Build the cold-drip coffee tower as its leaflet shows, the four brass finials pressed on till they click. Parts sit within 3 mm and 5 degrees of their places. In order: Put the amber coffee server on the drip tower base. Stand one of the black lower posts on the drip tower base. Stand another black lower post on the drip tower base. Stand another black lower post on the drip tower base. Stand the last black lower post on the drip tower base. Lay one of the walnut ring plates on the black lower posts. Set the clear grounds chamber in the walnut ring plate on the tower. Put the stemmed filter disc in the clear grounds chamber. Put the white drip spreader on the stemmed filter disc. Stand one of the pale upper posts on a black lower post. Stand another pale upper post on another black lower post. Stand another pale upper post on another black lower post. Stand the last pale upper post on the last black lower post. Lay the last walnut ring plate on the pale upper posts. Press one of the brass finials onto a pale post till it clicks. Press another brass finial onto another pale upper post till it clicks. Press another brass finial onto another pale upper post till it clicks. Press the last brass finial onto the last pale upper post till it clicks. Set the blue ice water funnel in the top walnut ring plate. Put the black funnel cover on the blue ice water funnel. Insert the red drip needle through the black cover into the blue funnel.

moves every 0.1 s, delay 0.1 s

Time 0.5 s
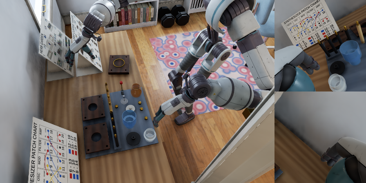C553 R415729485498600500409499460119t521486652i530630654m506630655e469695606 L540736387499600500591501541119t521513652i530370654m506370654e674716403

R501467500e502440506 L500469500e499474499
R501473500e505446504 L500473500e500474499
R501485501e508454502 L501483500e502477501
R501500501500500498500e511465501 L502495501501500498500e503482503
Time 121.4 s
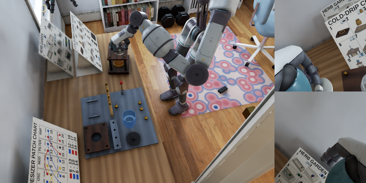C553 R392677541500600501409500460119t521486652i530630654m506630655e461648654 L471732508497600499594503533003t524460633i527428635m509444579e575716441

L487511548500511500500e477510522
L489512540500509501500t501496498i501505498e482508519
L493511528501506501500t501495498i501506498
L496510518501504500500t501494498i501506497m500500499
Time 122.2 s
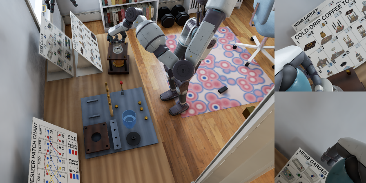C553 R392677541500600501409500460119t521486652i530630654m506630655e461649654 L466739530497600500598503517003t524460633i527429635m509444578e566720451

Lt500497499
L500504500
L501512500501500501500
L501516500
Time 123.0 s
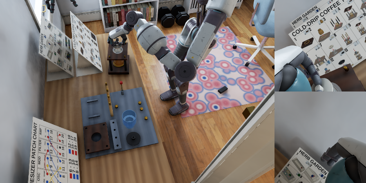C553 R392677541500600501409500460119t521486652i530630654m506630655e461648654 L466745530496600501598503517003t524460633i528428636m509444579e570723451

L499505500
hold
hold
L500500500t500498499i500502499
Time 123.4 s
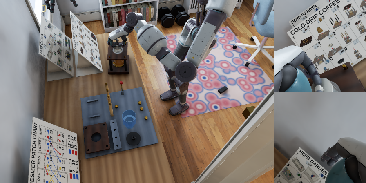C553 R392677541500600501409500460119t521486652i530630654m506630655e461648654 L466747530496600501598503517004t524460633i528428635m509444579e570723451

L500499500t500501500i500501500
L500498500i500499500
L500498500
Lt500501500i500498500
L500499500
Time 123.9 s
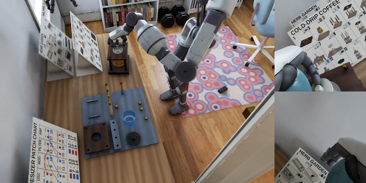C553 R392677541500600501409500460119t521486652i530630654m506630655e461649654 L466746530496600501598503517006t524462633i527427636m509444579e570723451

Lt500505500i499494500m500500501
Lt500506500i499492499m500501506
Lt501504500m500500507
Lt501500500i499498500m500500507
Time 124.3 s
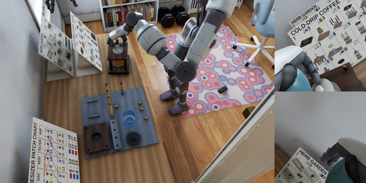C553 R392677541500600501409500460119t521486652i530630654m506630655e461649654 L466746530496600501598503517014t524467633i526419635m509445584e570723451

Lt501500500i499498500m500500507
Lt499500500m500501506
hold
hold
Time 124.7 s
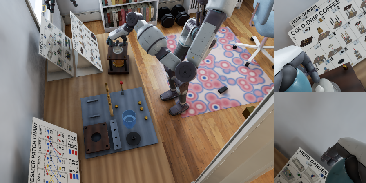C553 R392677541500600501409500460119t521486652i530630654m506630655e461649654 L466746530496600501598503517015t524466633i526417635m509446592e570723451

Lm500500501
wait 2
L500488500t501500500
L500476500e490490497
L500471497
L500476493
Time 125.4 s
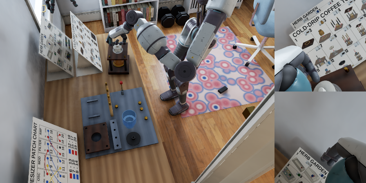C553 R392677541500600501409500460119t521486652i530630654m506630655e461648654 L466740530496600501598504517015t524467633i526417635m509446593e567720450

L498482481
L494485467
L491491453
L491498447e520484473
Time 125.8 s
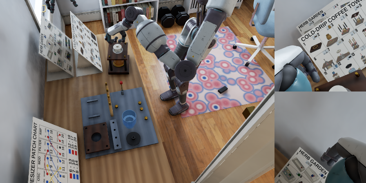C553 R392677541500600501409500460119t521486652i530630654m506630654e461648654 L464733521496600501598504517015t525467633i526417635m509446593e570715444

L490503444499500500500e522484473
L490507444e523486476
L490510446e524488480
L490513446
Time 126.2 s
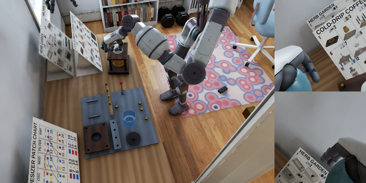C553 R392677541500600501409500460119t521486652i530630654m506630655e461648654 L460734499497600500598503517015t525467633i526417635m509446593e578710434

L490515446
L491519446
L490521447
L491522449
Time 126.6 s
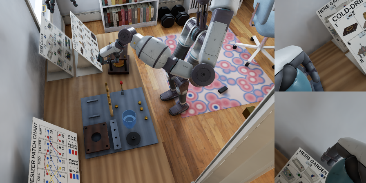C553 R392678541500600501409500460119t521486652i530630654m506630655e461648654 L456741477497600500598503517015t525467633i526417635m509446593e586707429

L492522455
L493520463499500501500e509496494
L495516475
L497511483
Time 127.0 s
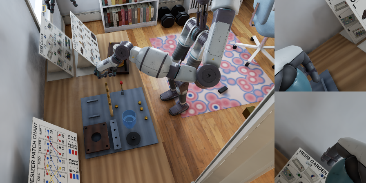C553 R392677541500600501409500460119t521486652i530630654m506630655e461648654 L453750460497600499598503517015t525467633i526417635m509446593e589705427

L498506491
hold
L500500500
hold
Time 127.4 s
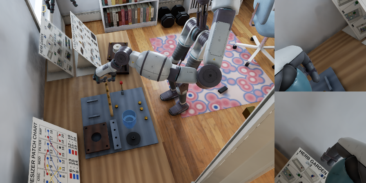C553 R392677541500600501409500460119t521486652i530630654m506630655e461648654 L452752457496600499598504517015t525467633i526417635m509446593e590705427

hold
L500509500
L500518500
L501524501
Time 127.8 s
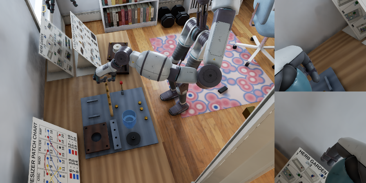C553 R392677541500600501409500460119t521486652i530630654m506630655e461648654 L452754457496600499598504517015t525467633i526417635m509446593e590706427

L501522500
L500520500
L500518500t499498500i500502500
L500513500t500495500i501505500
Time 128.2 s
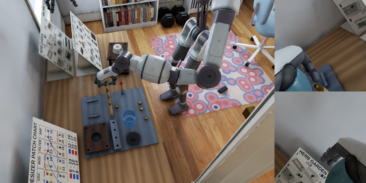C553 R392677541500600501409500460119t521486652i530630654m506630655e461648654 L452763457496600499598504517015t524467633i526417635m509446593e591709429

L500509501
Li500505500
Li500505500
Li500505500
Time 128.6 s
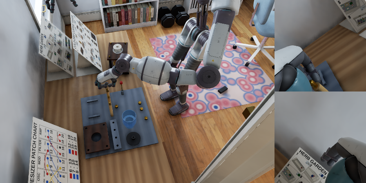C553 R392677541500600501409500460119t521486652i530630654m506630655e461648654 L452766457496600499598504517007t525462633i526423635m509446593e591710430

Lt500498500i501505500
Lt500499499i500502499
Lt500492496i501507496m500500497
L500497500t501486493i502512493m500501496
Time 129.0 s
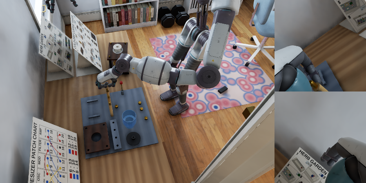C553 R392677541500600501409500460119t521486652i530630654m506630655e461648654 L452766457496600499598504517005t524462633i527427635m509446593e591710430

L500492500t502485493i503513493
L500482500t502484494i503515493m500500496
L501476500m500500496e499489493
L500475500t502485493m500500496
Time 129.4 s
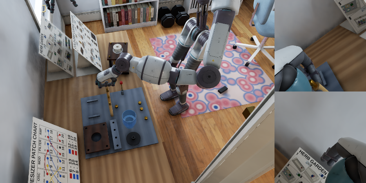C553 R392677541500600501409500460119t521486652i530630654m506630655e461648654 L452761457496600499598504517002t524459633i528427635m509446587e591708428

L500480499m500500496
L500490500
L500496500i502515491m500500496
hold
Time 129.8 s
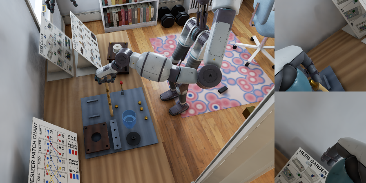C553 R392678541500600501409500460119t521486652i530630654m506630655e461648654 L452755457496600499598504517002t524459633i528427635m509446583e590706427

Lm500499497
hold
L500495504
L500485512
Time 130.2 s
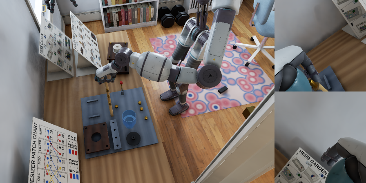C553 R392677541500600501409500460119t521486652i530630654m506630655e461648654 L452754457496600499598504517003t524459633i527427635m509445580e590706427

L500473523500501500500
L500464534500502500500
L500460542500502500500
L500461547500502500500e478496504
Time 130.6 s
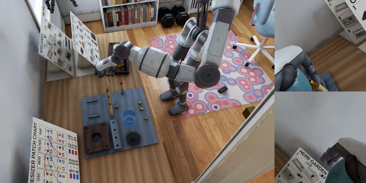C553 R392677541500600501409500460119t521486652i530630654m506630655e461648654 L452743467496600499599504516003t524459633i527427635m509445579e586705428

L500464549500503500500e475496506
L500466549500503500500e473497509
L499467551500503500500e470499513
L500470552500502500500e468500515
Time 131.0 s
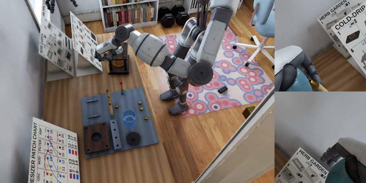C553 R392677541500600501409500460119t521486652i530630654m506630655e461648654 L452728486495600499599505512003t524459633i527427635m509445579e575704432

L500474555500502500500e466501518
L500476556500503500500e465501520
L499479557500503500500e464500523
L499483558500503500500
